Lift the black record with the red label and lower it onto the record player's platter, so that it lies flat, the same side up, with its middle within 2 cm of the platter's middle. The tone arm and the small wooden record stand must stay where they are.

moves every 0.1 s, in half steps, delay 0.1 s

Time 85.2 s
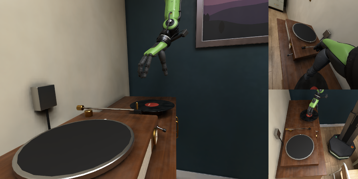C509 R523510406500600500413500451096t515488623i521606624m504606625r487607622e564400452

hold
R500504500
R500518500e500518500
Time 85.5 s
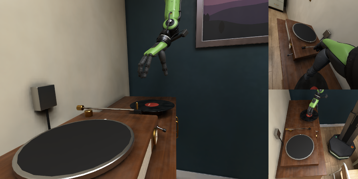C509 R523510406500600500413500451096t515488623i521606624m504606625r487607622e564400452

R500534500e500534498
R500550498e495542491
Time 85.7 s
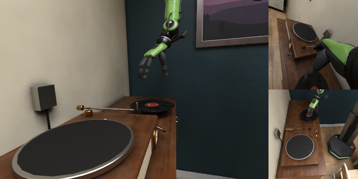C509 R523513406500600500413500451096t515488623i521606624m504606625r487607622e564403452

R498558498e492546485
R498558498e493546489
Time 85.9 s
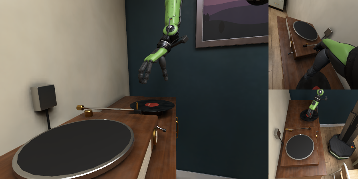C509 R523519406501600501412501452096t515488623i521606624m504606625r487607622e563408451

R500554498e497548495
R500550498e500548500
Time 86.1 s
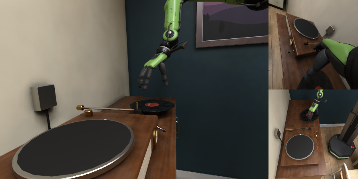C509 R523524406501600501412502452096t515488623i521606624m504606625r487607622e563413450

R500540500e507546511
R500524500e508534513
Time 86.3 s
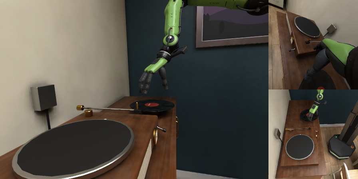C509 R523528406501600501412501452096t515488623i521606624m504606625r487607622e563416450

hold
hold
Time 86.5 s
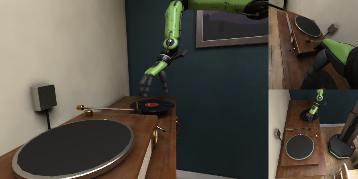C509 R523530406500600500413500451096t515488623i521606624m504606625r487607622e564420452

hold
Rm500498500
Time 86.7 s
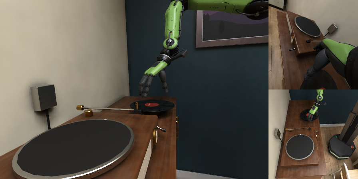C509 R523530406500600500413500451096t515488623i521606624m504606625r487607622e564420452

Ri498500500m500481499r500489501
Ri496500500m500456485r500458494
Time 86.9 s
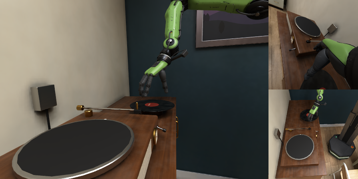C509 R523530406500600500413500451096t515488623i521606624m504604625r487606622e564420452

Ri495500500m502446462r502437467
Rm502460457r503451448
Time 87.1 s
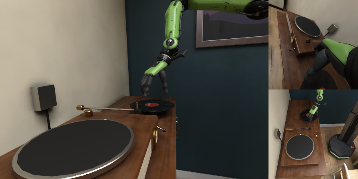C509 R523530406500600500413500452080t515488623i517606624m504560608r488561612e564420452

Ri498500500m502484470r502480459
Rr501497481
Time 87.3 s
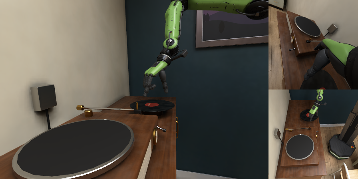C509 R523530406500600500413500452072t515488623i516604624m506545585r490540580e564420452

Rm500499494r500499493
Rt500501500i500499500m500500496r500500494
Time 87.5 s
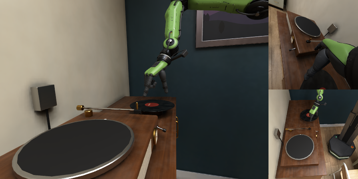C509 R523530406500600500413500452072t515488623i515605624m506544578r490540571e564420452

R506500501504494503500t500509501i500491501m500500497
R514502504507486507500t500514501i500488501
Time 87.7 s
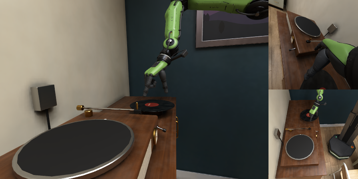C509 R523530406499600501413500450067t515491624i515602625m506544575r490540566e564420452

R527506510514474512500t500515501i500485501
R538510517520464515500t500513500i500486500
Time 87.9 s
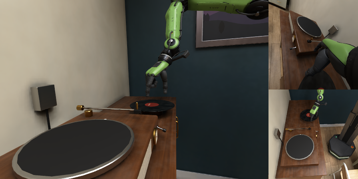C509 R525530406497600503416499446055t515499624i515594625m506544575r490540566e565421454

R546514521524458517500t500513500i500487500
R548516521524458517500t500513500i500488500
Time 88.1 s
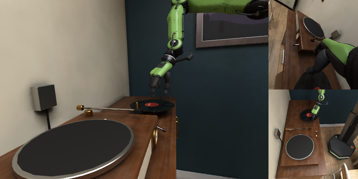C509 R529531409490599510424499435042t515507624i515585625m506544574r490540566e567423458

R546516519526460520500t500512500i500488500
R544516518526460520500t500510500i500488500
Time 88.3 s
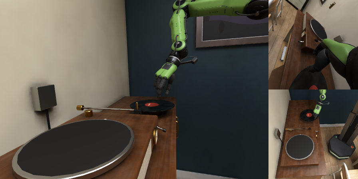C509 R533533411481597516435500424030t515515624i515577625m506544574r490540566e570427464

R544516516526462518500t500509500i500495500
R542516516526462518500t500503500i500496500
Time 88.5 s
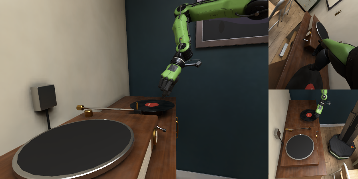C509 R538535414470592523448504415019t515523624i516569625m506544574r490540566e577435473

R542516516528462518500t500503500i499497500
R542516516528464518500t500503499i500496499
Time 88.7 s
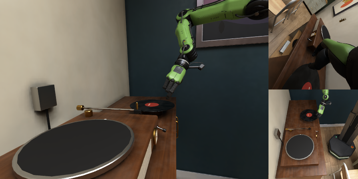C509 R542536415460588527459509409017t515524624i515568625m506544574r490540566e582440477

R540516516528464516500t501513497i502487497m500500497r500500498
R540518516528466516500t500503499i500496499m500500499r501500500
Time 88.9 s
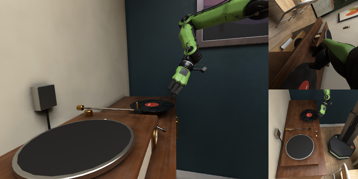C509 R546538417451582529470516406010t515529623i516563624m506544573r490540565e588446481

R539518513528466514500t501508498i501492498m500500498r500500498
R539518513528466514500t499495502i498507502m500500502r500500501
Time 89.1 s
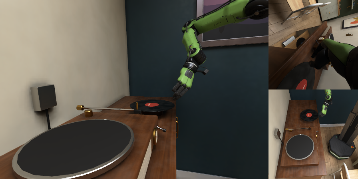C509 R549539419445578530478522405005t516532623i516560624m506544573r490540565e591449483

R537518511530466514500i499507502
R537518513530468514500r500500502
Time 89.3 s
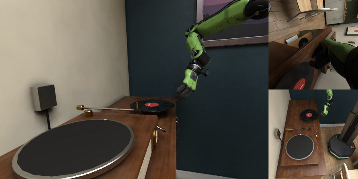C509 R553541420436570531490533406010t515529624i515565625m506543574r490540565e601459487

R537518513533468513500
R537518513533468511500t500499500
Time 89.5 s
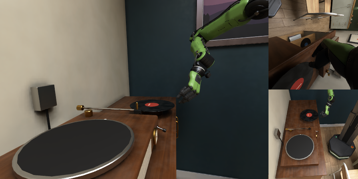C509 R555542421431565531496540408012t515528625i515566625m506544574r490540566e605462488

R535518511535468511500
R533518511535468511500
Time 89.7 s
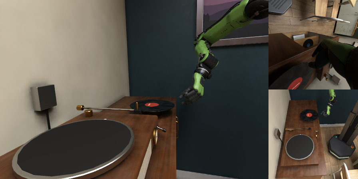C509 R560544423423557530507553416013t515527624i515567626m506544574r490540566e617471489

R531518510537468509500
R531520512538468505500
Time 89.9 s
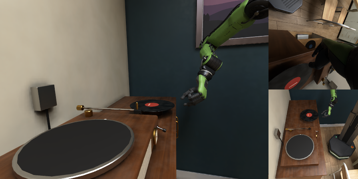C509 R562546423419552528512561422013t515527624i515567626m506544574r490540566e621474488

R529520512540468504500
R526522514540466502500
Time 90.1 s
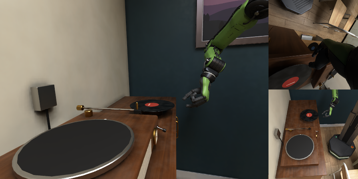C509 R565548425414545525520574436013t515527624i515567626m506544574r490540566e632481486

R520522513542466500500
R516522514545466498500
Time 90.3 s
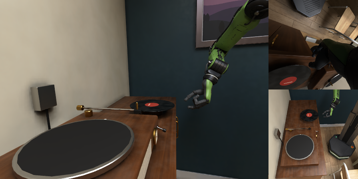C509 R568550426411541521527582450013t515527624i515567626m506544574r490540566e638485484

R506520515545470496500
R498520518545472494500
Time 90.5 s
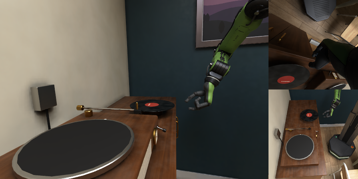C509 R568552427410540518531587463013t515527624i515567626m506544574r490540566e640488482

R483518520539478495500
R469514522531484496500
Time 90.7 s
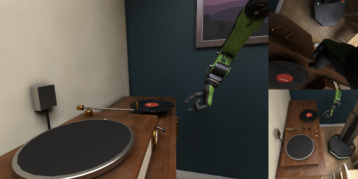C509 R567554430409539515536592483013t515527624i515567626m506544574r490540566e644494478

R469508520520492499500
R482504510
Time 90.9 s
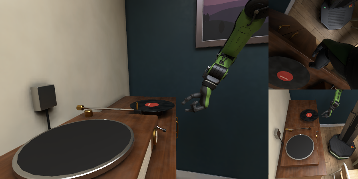C509 R564555432409538515537593492013t515527624i515567626m506544574r490540566e642496477

hold
hold
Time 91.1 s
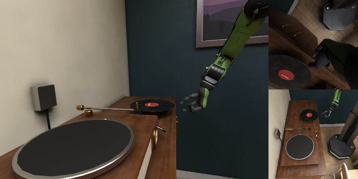C509 R563555432409538515537593493013t515527624i515567626m506544574r490540566e642496476

hold
hold
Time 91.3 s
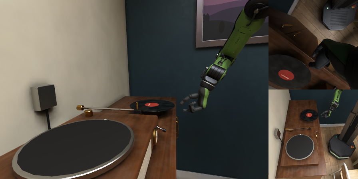C509 R563555432409538515537593493013t515527624i515567626m506544574r490540566e642496476

R481500509501502504500
R461502519501504506500
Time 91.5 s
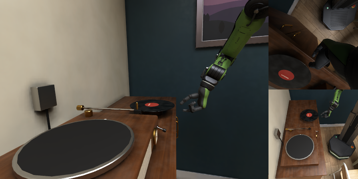C509 R563555432409538515537593492013t515527624i515567626m506544574r490540566e642496476

R448504527503506508500
R446504527503508508500
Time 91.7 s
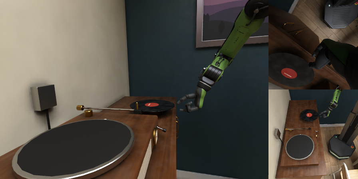C509 R557556435408534518533594493013t515527624i515567626m506544574r490540566e637495477

R453502520503508506500
R468500514501506504500
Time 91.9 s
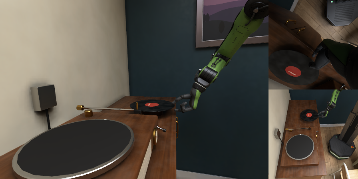C509 R552556437407532520531595493013t515527624i515567626m506544574r490540566e635496477

R485498506502504502500
hold
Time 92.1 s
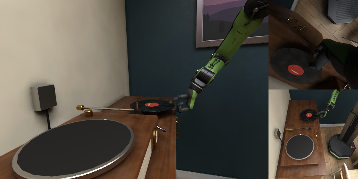C509 R549556439407530522529595493013t515527624i515567626m506544574r490540566e633496476

R500500500500500500500
R500500500
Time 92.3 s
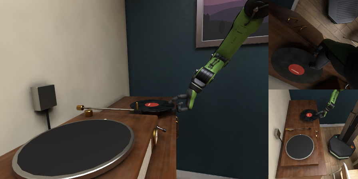C509 R549556439407530522529595493013t515527624i515567626m506544574r490540566e633497476

hold
Rt500505500i500496500
Rt500506500i500495500
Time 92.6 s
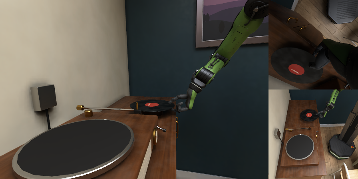C509 R549556439407530522529595493013t515527624i515567626m506544574r490540566e633497476

Ri500494500
Rt500505500i500494500
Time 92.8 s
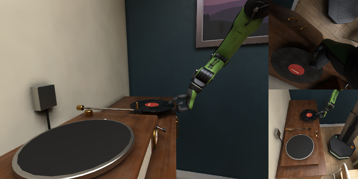C509 R549556439407530522529595493008t515531625i515564626m506544574r490540566e633497476

Rt500505500i500494500
Rt500505500i501494500
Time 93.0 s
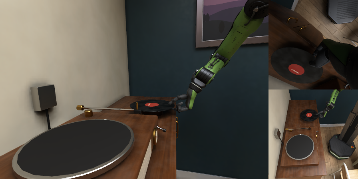C509 R549556439407530522529595493002t515534625i516559626m506544574r490540566e633497476

Rt500505500i501494500
Rt500505500i501494500
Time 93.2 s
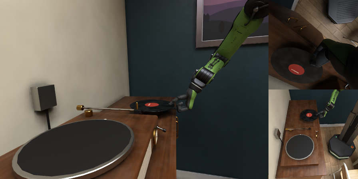C509 R549556439407530522529595493000t515537625i516556626m506544574r490540566e633497476

R500498500
R500490500500500502500t501510496i502488495m500500499r500500499
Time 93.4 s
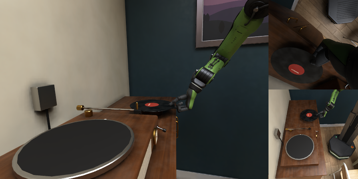C509 R549556439407530522529595493000t515538625i516554626m506544574r490540566e633496476

R502478498t503525488i504476488m500500497r500500497
R502464498501500504500t505538479i507467479
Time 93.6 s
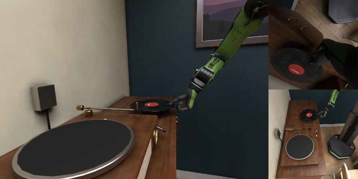C509 R549554439407529522528596492000t515537625i517550625m506544574r490540566e632495478

R500450500501500506500t505538478m500500497r500500497
R496434501503502508500t505536480i507467479m500500497r500500497
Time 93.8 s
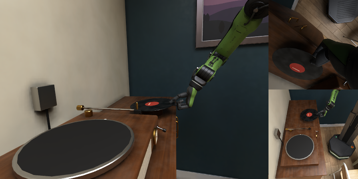C509 R549550439407528522527596493000t515540624i517550625m506544572r490540563e629491480

R492422501505504511500m500500497r500500497
R484410498506504513500m500500497r500500497
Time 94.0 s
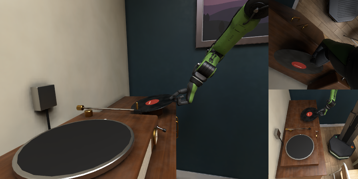C509 R549543439406525523524597493000t514540624i517550625m506544570r490540561e624484484

R477404489506502517500
R462408470499496520500t507537480m500500497r500501497
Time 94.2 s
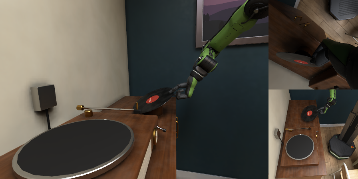C509 R548534439405520525520598495000t513540624i517550625m506544568r490540560e616477486

R448420450495490522500
R440436437493482521500t508537479i507468480m500500497r500501498
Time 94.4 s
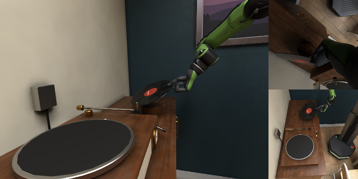C509 R544525435404514522513599494000t513540624i517550625m506544566r490541558e612476485

R437448429491478521500
R436456422491474521500m500501498r500501499
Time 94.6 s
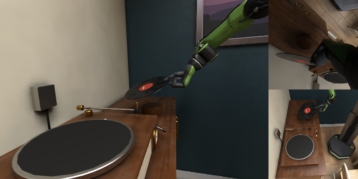C509 R539520430402510518508599493000t513540624i517550625m506544565r490541557e612479484

R435466416493472519500
R436476412495472520500
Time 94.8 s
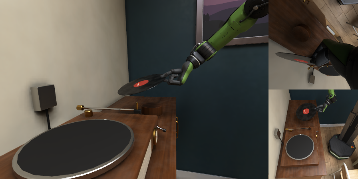C509 R532515420400502507501599489000t514540624i517550625m506544563r490542556e614493476

R436482408495474520500
R438488409498476518500
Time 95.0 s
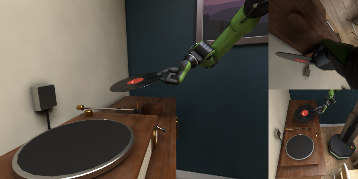C509 R525513410400496498496599487000t514540624i517550625m506545563r490542556e615504466

R440494407500478516500
R443498405502480512500
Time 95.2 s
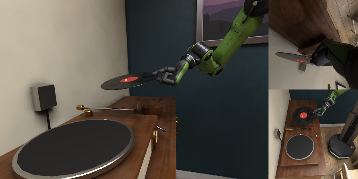C509 R521512403401491492492599486000t514540624i517550625m506545563r490542556e615509460

R445502405503482508500
R447508404505484505500
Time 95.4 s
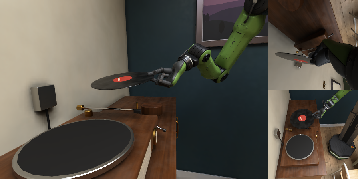C509 R513511390402486483488598486000t514540624i517550625m506545563r490542556e613519440

R449510404506484501500
R449512402506486497500t509537479i507469481r500501499
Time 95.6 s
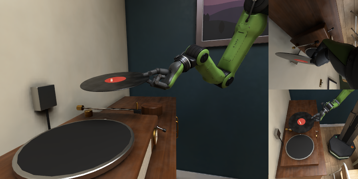C509 R508512381404485478488598487000t514540624i517550625m506545563r490542556e610522427

R449514402505486495500
R451516402506488489500
